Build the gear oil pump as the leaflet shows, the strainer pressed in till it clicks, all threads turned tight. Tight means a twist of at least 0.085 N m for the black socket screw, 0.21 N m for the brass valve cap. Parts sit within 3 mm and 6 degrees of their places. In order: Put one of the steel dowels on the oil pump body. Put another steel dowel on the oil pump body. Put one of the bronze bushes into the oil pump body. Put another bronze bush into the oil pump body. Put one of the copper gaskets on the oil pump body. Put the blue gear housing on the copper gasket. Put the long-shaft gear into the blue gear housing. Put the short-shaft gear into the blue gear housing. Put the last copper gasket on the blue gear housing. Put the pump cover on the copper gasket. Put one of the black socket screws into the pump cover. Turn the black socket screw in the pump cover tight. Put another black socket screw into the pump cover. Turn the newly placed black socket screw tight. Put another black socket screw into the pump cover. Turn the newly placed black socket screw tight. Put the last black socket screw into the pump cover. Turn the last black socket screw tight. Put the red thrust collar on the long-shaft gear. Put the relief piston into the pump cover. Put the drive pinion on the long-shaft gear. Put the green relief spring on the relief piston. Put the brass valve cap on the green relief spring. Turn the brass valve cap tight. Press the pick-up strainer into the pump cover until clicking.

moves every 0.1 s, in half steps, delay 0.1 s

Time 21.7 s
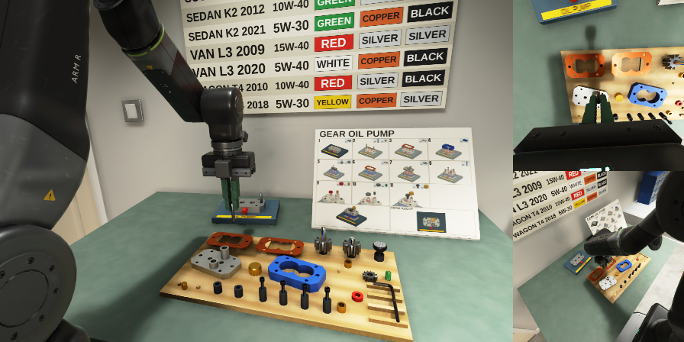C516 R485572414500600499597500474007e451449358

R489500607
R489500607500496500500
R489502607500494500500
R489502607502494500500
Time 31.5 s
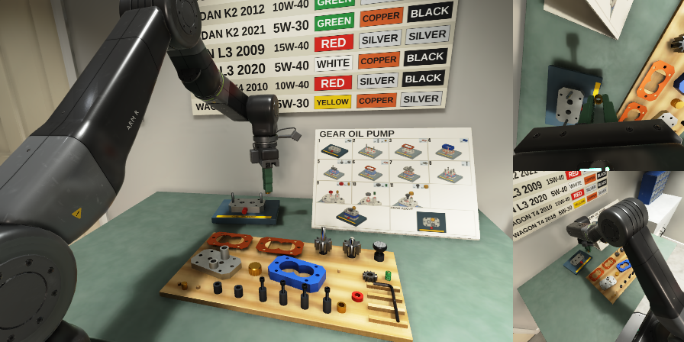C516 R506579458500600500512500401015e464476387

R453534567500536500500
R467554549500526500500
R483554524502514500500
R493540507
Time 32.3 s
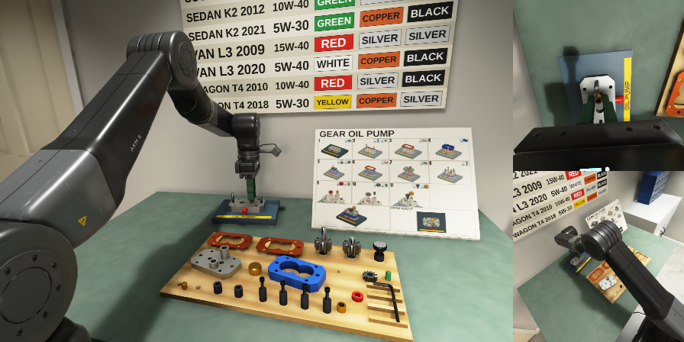C516 R495591474500600500484500401015e459491399

hold
hold
R502498496
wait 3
R498502500
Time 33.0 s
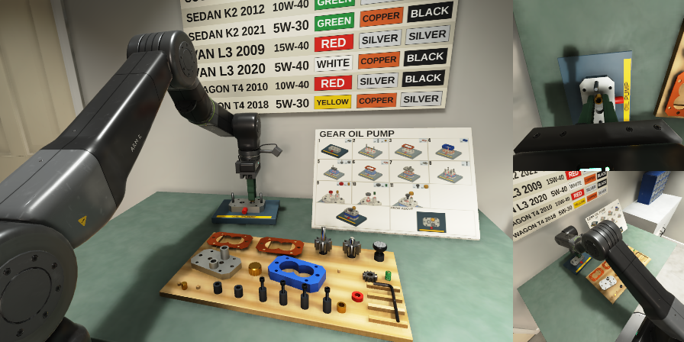C516 R495591474500600500484500401015e459491399

R498506500
R498508500
R500506498500500502500
R500504498
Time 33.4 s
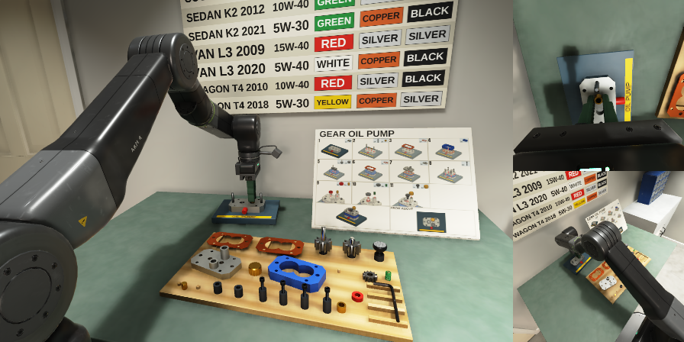C516 R495593474500600500484500401015e459492400

R502500498
R500498500
hold
R498498500
R496498498
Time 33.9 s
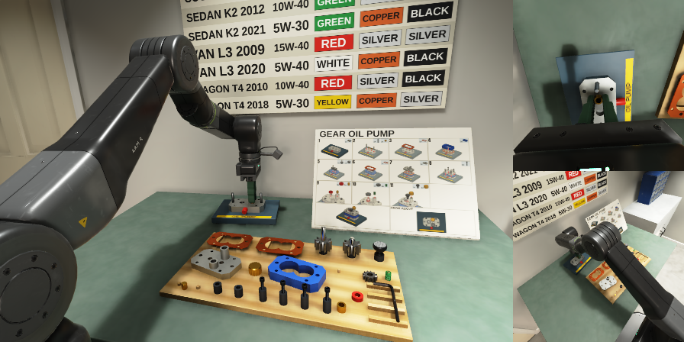C516 R495594474499600500484500401015e460492400

R498498496
hold
hold
R502500498
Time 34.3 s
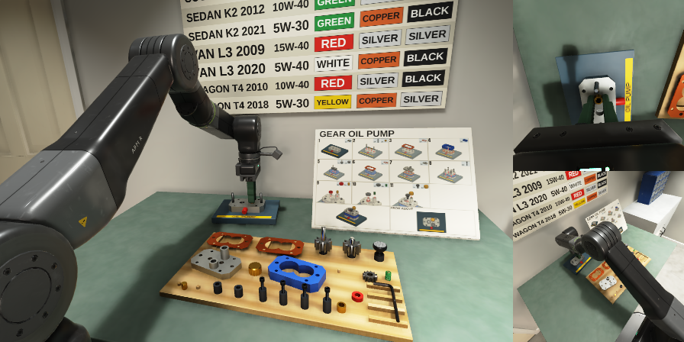C516 R495594474499600500484500401015e460492400

R500502498
R498506498
hold
hold
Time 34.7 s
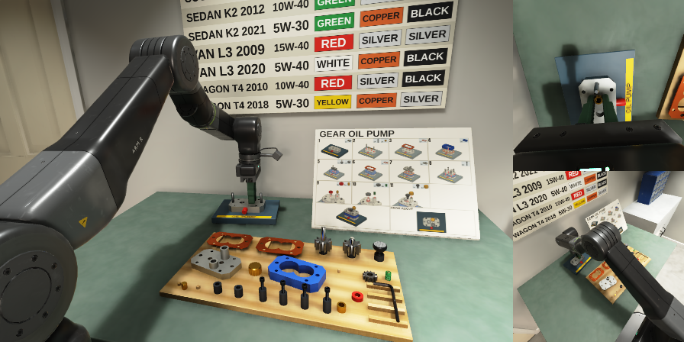C516 R495595474499600500484500401015e460492400

hold
R500498498500500500510
hold
hold
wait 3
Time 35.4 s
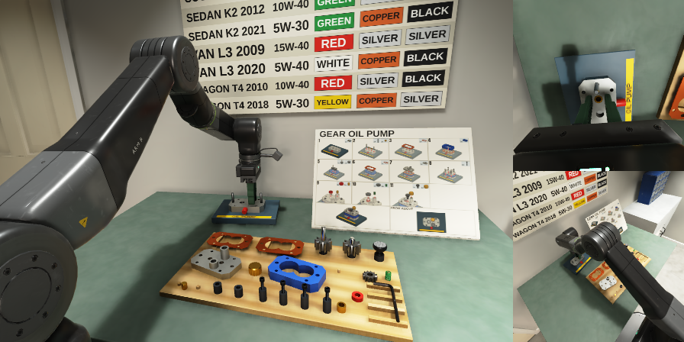C516 R495595474499600500484500401025e460493400

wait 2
R498476498
R500450496
R506426481
R514420459
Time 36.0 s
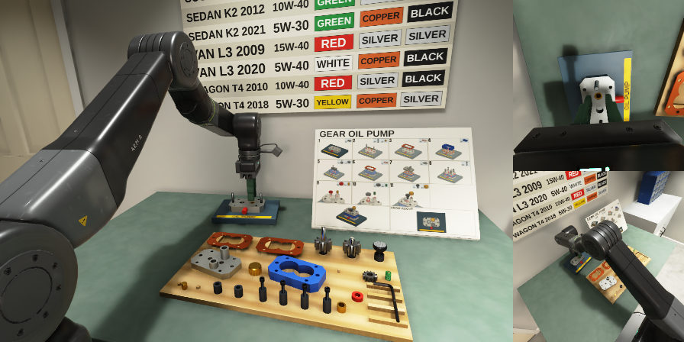C516 R495590474499600500484500401025e459490399

R523438432
R530466411
R535488399
R537498397
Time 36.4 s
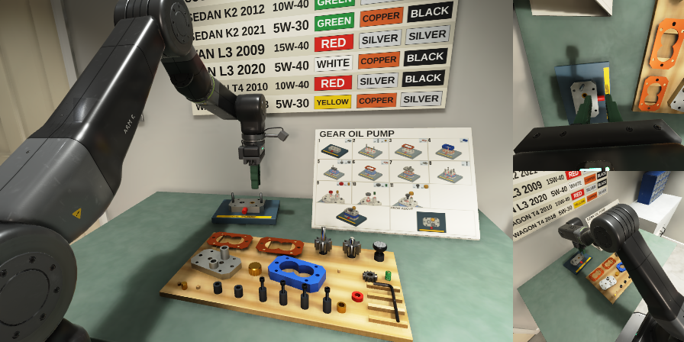C516 R500577461499600500484500401025e461476388

R537504397
R535504397500502498500
R535502397
R535502397
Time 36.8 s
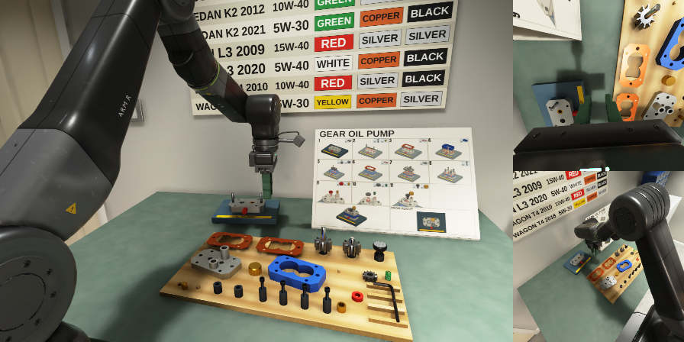C516 R508578439500600501483501401025e465465376

R535504397
R535504397
R535502397
R535502397
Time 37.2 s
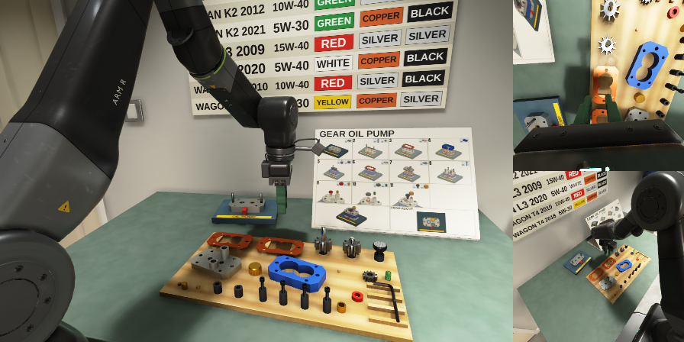C516 R516579417500600501483501401025e469458366

R535502397
R535502397498502500500
R535502397
R535504397
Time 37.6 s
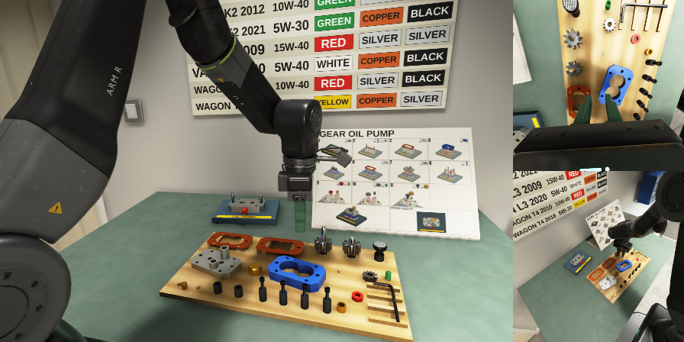C516 R524580395500600501482501402025e473454355

R535506397
R535512399
R530534411
R524556426
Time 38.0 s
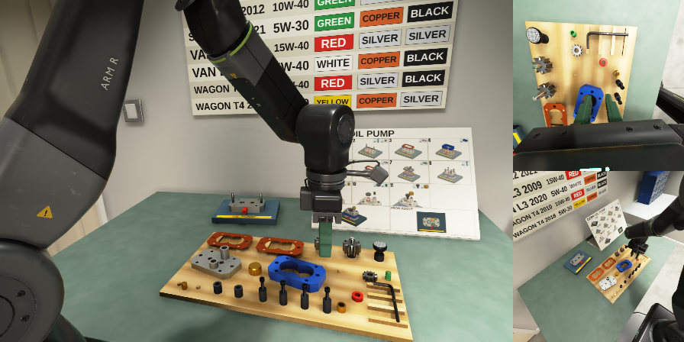C516 R532581372500600500482500402025e479452346

R515572453
R506572477
R499558492
R498536498
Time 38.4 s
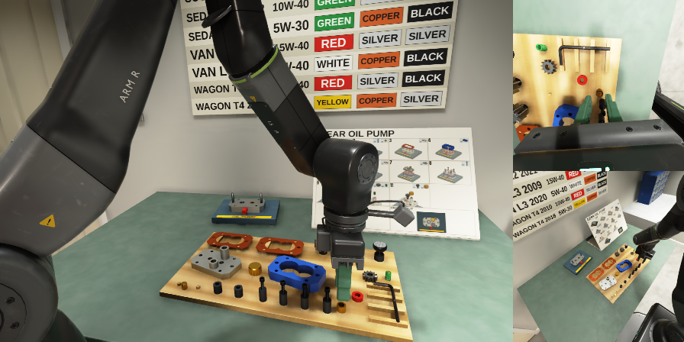C516 R536596362500600500482500402025e490458347

R498516500
R498504500
hold
hold
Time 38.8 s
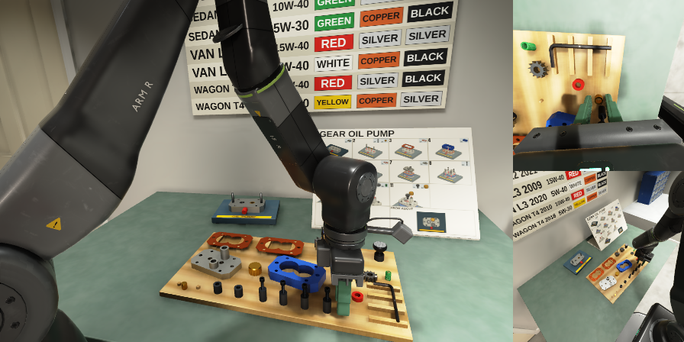C516 R536601361500600500482500402025e493461350

hold
hold
R496498500
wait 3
R498498500500500500475
hold
hold
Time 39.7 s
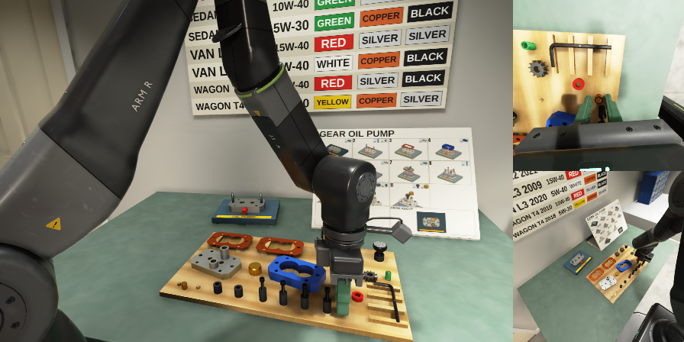C516 R536601361500600500482500402025e492461350

R496500498
hold
hold
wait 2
R498474500
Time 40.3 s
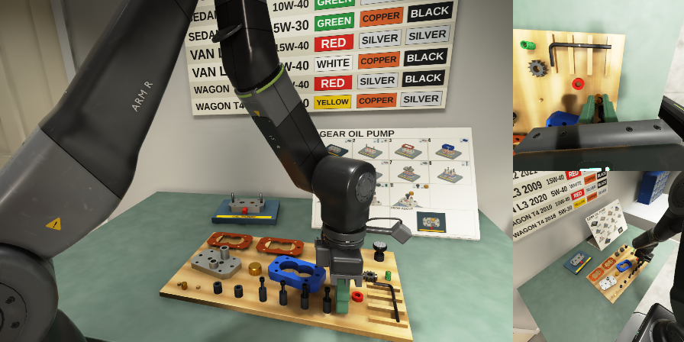C516 R535601361500600500482500402015e492461350

R498448500
R496420504
R493406511
R482412536
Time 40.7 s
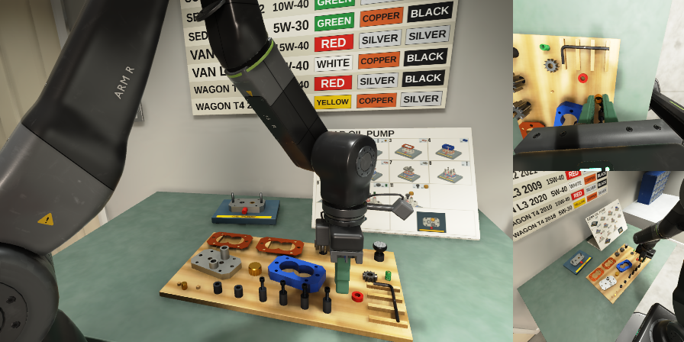C516 R535588362500600500482500402015e486455345

R469432563
R461462584
R458488596
R455500602
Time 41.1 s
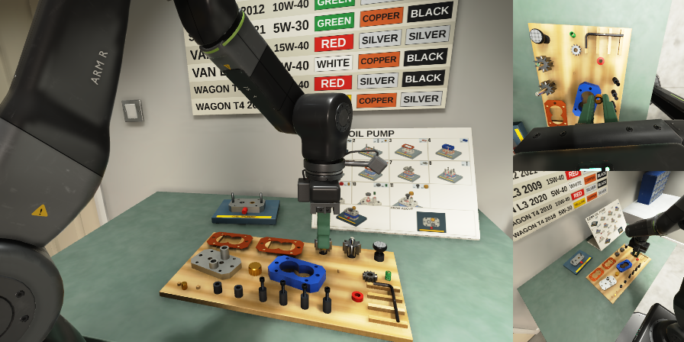C516 R529576377500600499482499402015e475449344

R453502600
R455502600
R455502600502498500500
R455504600
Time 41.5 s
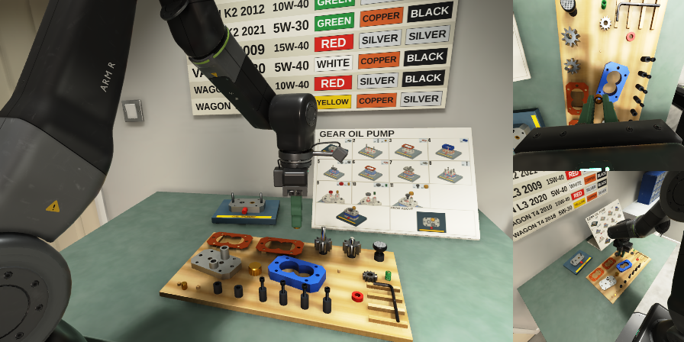C516 R519577399500600499482499402015e470452355

R455502600
R455502600
R455502598
R455502598
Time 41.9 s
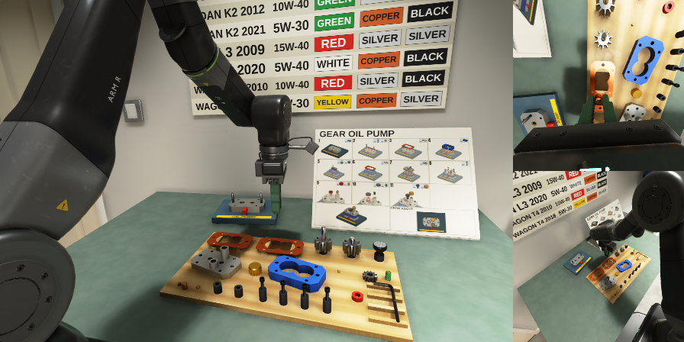C516 R510578421500600499483499402015e466457366

R455502600
R455504600
R455504598
R455502598
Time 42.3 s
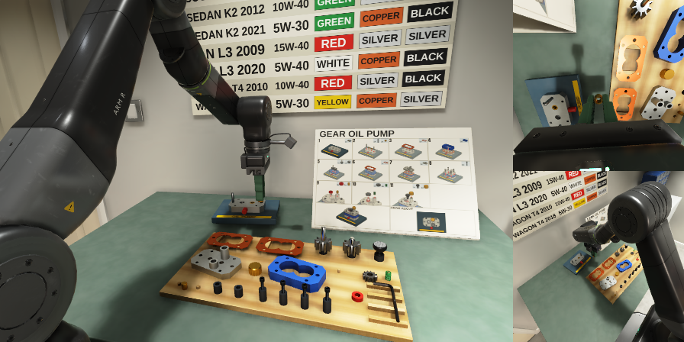C516 R501579443500600499483499402015e462465377

R455502598502498500500
R455504600
R458510596
R464532579
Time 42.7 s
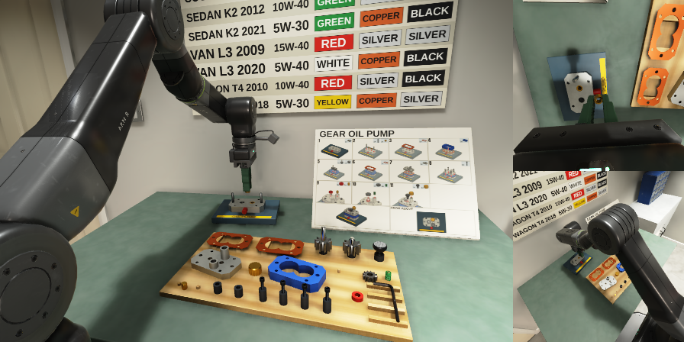C516 R491580465500600500484500401015e457476389

R474552558
R487554531
R495542510
R498522498
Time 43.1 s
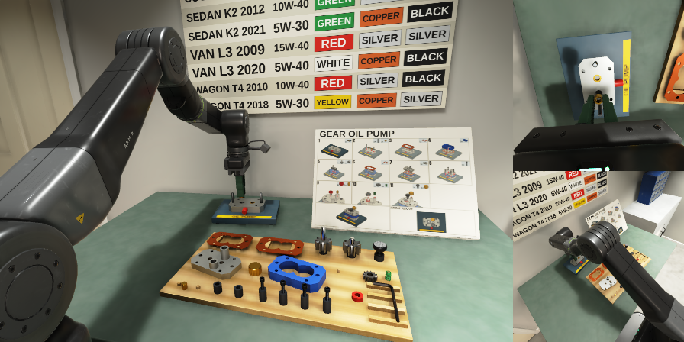C516 R486590476500600500483500401015e455489399

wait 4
R500498498
hold
R502498496
hold
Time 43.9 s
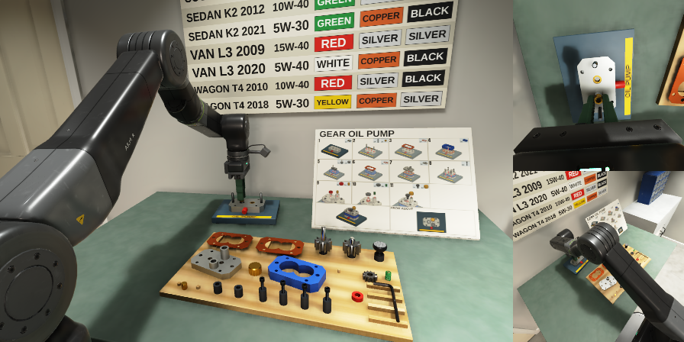C516 R486592476500600500484500401015e455490400

R500498498
hold
hold
R500502498
R498506498
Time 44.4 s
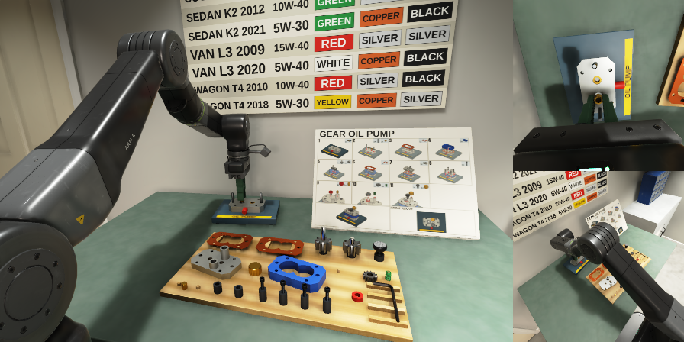C516 R487592476500600500484500401015e455490400

R498506498
R500504498
R502504498
hold
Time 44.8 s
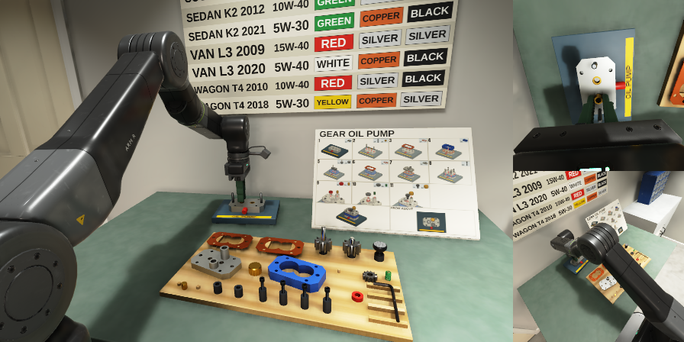C516 R487593476500600500484500401015e455491400

hold
R500498500
R498498500
R496498498
hold
R500498496
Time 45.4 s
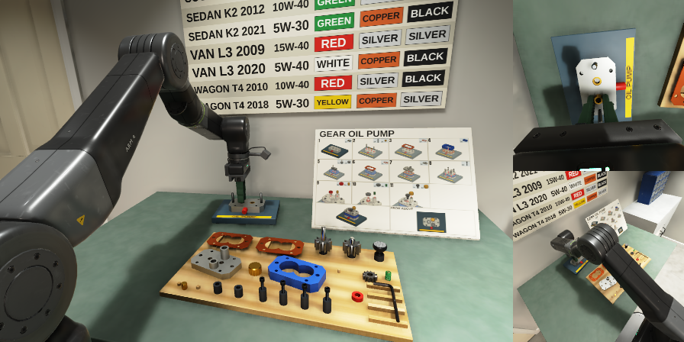C516 R487594476500600500483500401015e455491400

hold
R502500498
R500502500
R498506500
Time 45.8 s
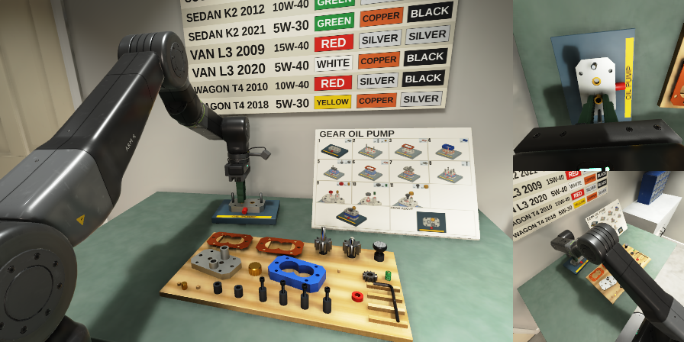C516 R487594476500600500484500401015e455491400

hold
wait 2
R500498498500500500510
hold
hold
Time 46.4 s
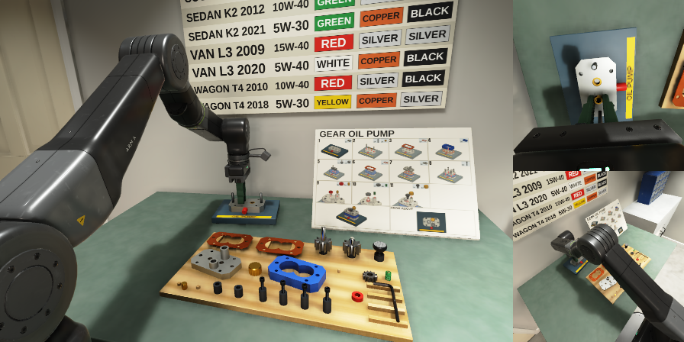C516 R487595476500600500484500401015e455491400

hold
hold
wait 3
R498478496500500500540
R499458492500500500540
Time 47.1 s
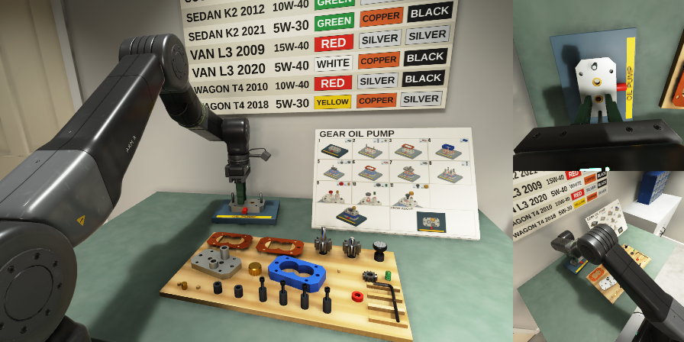C516 R487595476500600500484500401025e455491400

R495450469500502500540
R492458443500504500540
R490482423500506500540
R489510410500508500527
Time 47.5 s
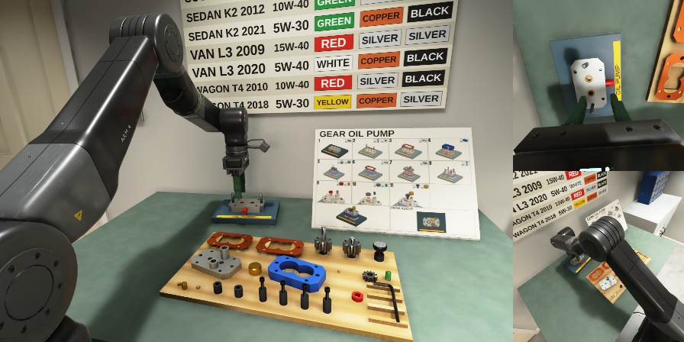C516 R486586470500600500482500402055e454482395

R490526404498508500500
R490528404498508500500
R488528404500508500500
R488528406500508500500
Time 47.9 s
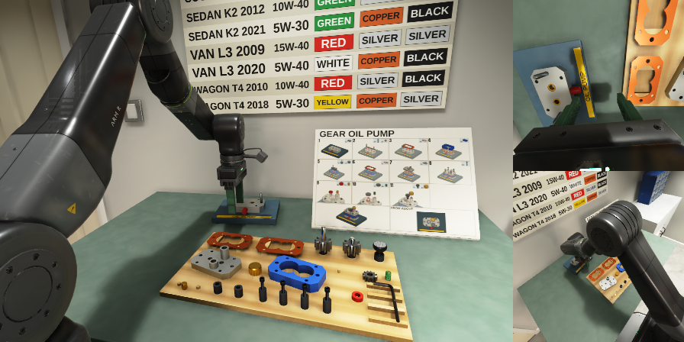C516 R483590450500600500476500403080e453471386

R489524412500508500500
R490522421500508500500
R492518439
R494512459498502500500
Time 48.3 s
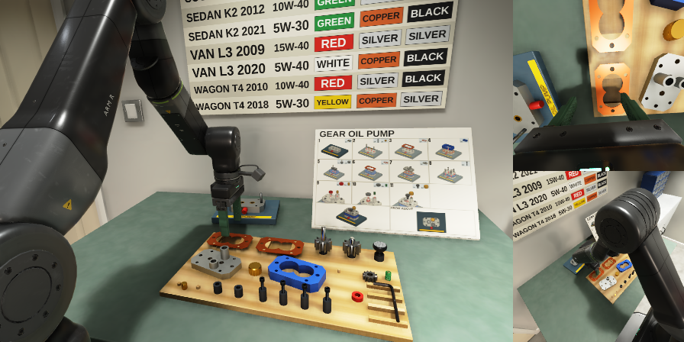C516 R481596431500600500471500404082e453465380

R496504479498502500500
R499500492
hold
hold
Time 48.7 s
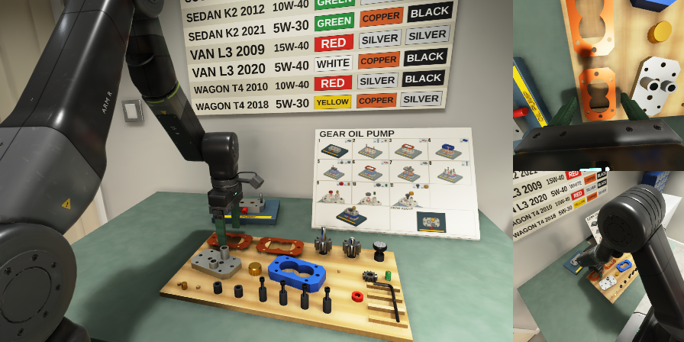C516 R480598426500600500469500405082e453464379

R498512498
R498524498502500500500
R500518498
R500504498
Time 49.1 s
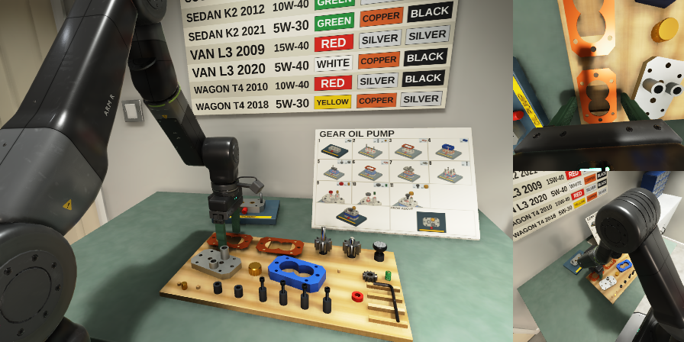C516 R480601426500600500469500405082e453466381

hold
hold
R498498500500500500480
hold
hold
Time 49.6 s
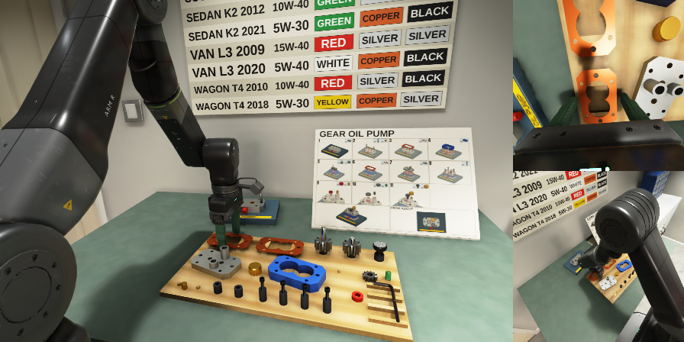C516 R480601426500600500469500405082e453466381

hold
hold
hold
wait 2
R500476500500500500490
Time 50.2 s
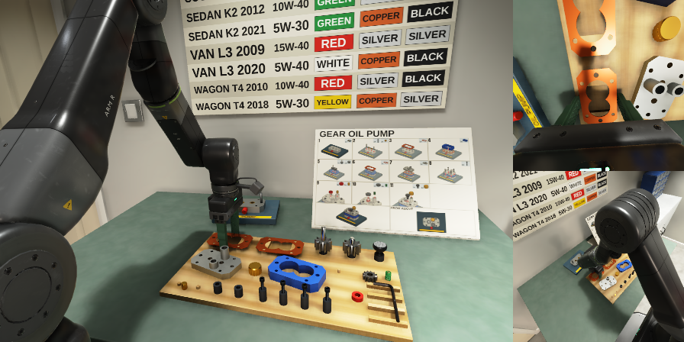C516 R480601426500600500469500405068e453466381

R502450504
R505430527500498500500
R510426553500496500500
R516440580500494500500
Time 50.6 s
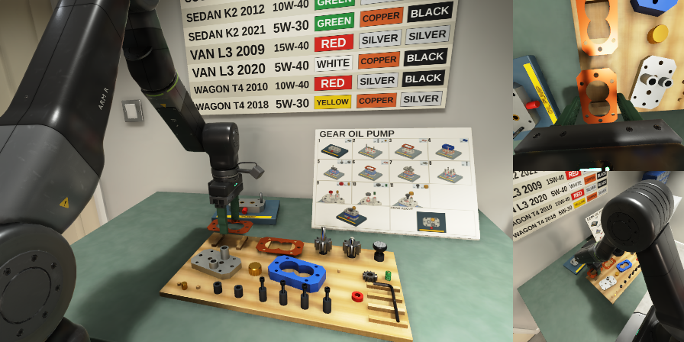C516 R481590430500600500470500405068e452462377

R520458595500492500500
R522466601500490500500
R521466603500490500500
R521466603500490500500
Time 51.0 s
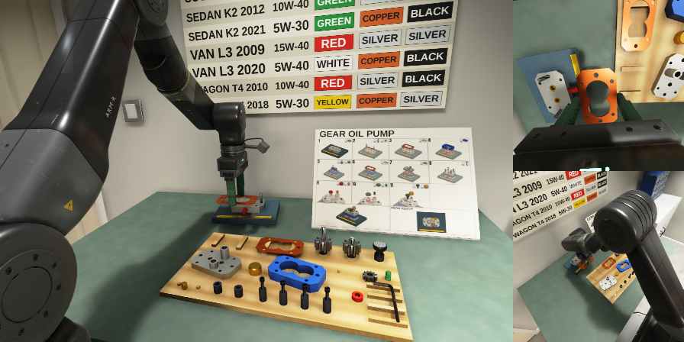C516 R486581451500600500476500403068e453467382

R520474601502492500500
R519500588502492500500
R515528570502494500500
R510542541502496500500
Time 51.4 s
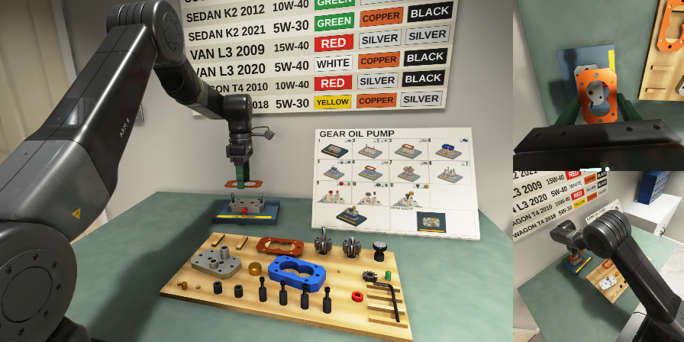C516 R490579471500600499483499402068e456480393

R503538514
R500522498
R498506496
hold
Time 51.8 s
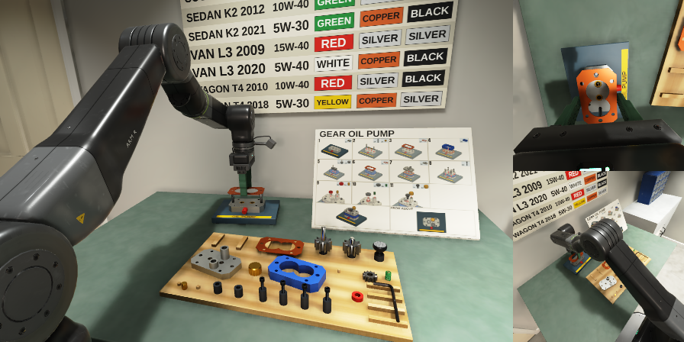C516 R491586475499600500484500401068e457488398

hold
R500508498
R500516498
R500526498
R500532498
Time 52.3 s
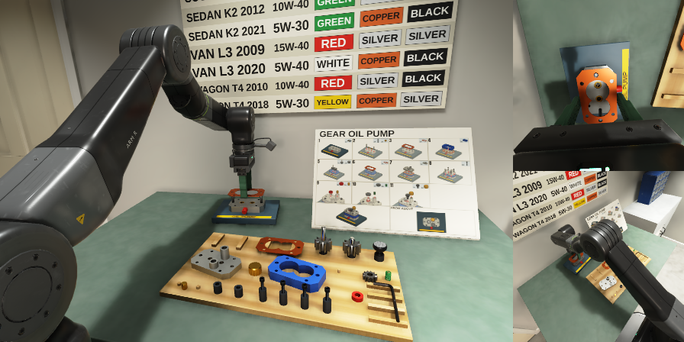C516 R491587475500600500484500401068e457489398

R500530498
R500524498
R498514498
hold
